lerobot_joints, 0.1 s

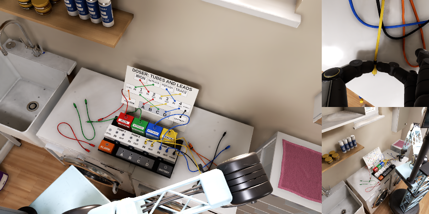R joints 35 62 9 115 -26 -3 21, 577 -219 22, 16 8 -98, 89 -44 11, 3, tips 0 -15 157, 30 99 175, 0 11 159, -30 97 175. Torso joints 763. Base. Camera 169 -161 1401, 39 28 -88, 64 -76 5
{"j1.pos": 35.0, "j2.pos": 62.2, "j3.pos": 8.7, "j4.pos": 114.9, "j5.pos": -26.1, "j6.pos": -2.8, "j7.pos": 20.7, "grip.pos": 2, "thumb_x.pos": 0.0, "thumb_y.pos": -14.9, "thumb_z.pos": 157.2, "index_x.pos": 30.3, "index_y.pos": 98.5, "index_z.pos": 175.1, "middle_x.pos": 0.0, "middle_y.pos": 11.5, "middle_z.pos": 158.9, "ring_x.pos": -30.3, "ring_y.pos": 97.3, "ring_z.pos": 175.2, "t1.pos": 763.3, "forward.pos": 0.0, "left.pos": 0.0, "turn_left.pos": 0.0}

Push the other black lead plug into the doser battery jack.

{"j1.pos": 35.2, "j2.pos": 61.6, "j3.pos": 8.9, "j4.pos": 115.2, "j5.pos": -26.1, "j6.pos": -2.4, "j7.pos": 20.7, "grip.pos": 0, "thumb_x.pos": 0.0, "thumb_y.pos": -1.5, "thumb_z.pos": 149.1, "index_x.pos": 30.3, "index_y.pos": 98.4, "index_z.pos": 175.3, "middle_x.pos": 0.0, "middle_y.pos": -9.8, "middle_z.pos": 145.5, "ring_x.pos": -30.3, "ring_y.pos": 94.7, "ring_z.pos": 176.1, "t1.pos": 763.3, "forward.pos": 0.0, "left.pos": 0.0, "turn_left.pos": 0.0}
